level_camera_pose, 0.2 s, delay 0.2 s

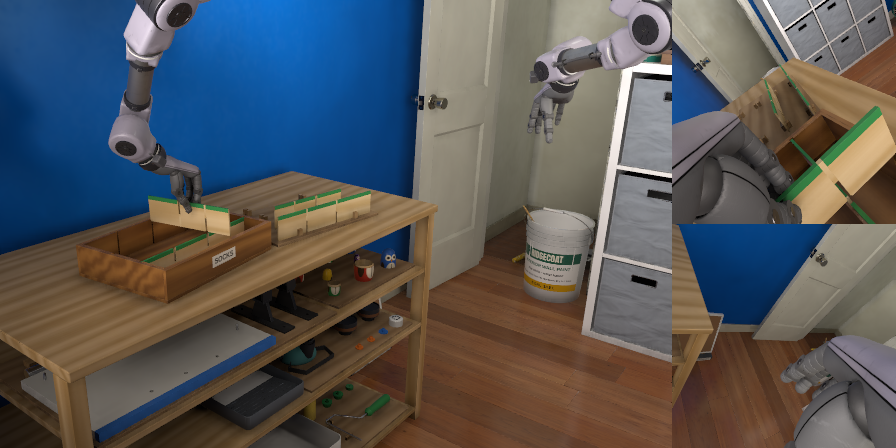R 512 329 1632, 0 100 0, -2 0 100, 96, tips 15 -12 123, 26 105 124, 5 106 125, -16 106 122, -40 102 103. L -328 488 1486, 14 99 5, -66 12 -74, 0, tips 15 -41 124, 21 -54 126, 5 -52 124, -11 -49 121, -29 -49 110. Base. Camera 1377, 1 33 94, 100 -2 0
R628582658500600500498500600096t500500500i500500500m500500500r500500500l500500500 L418622622514599505434512426000t500500500i500500500m500500500r500500500l500500500 B500500500

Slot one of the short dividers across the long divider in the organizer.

L418624622513599505434512425000t505466482i498526487m500508495r500506497l500499500
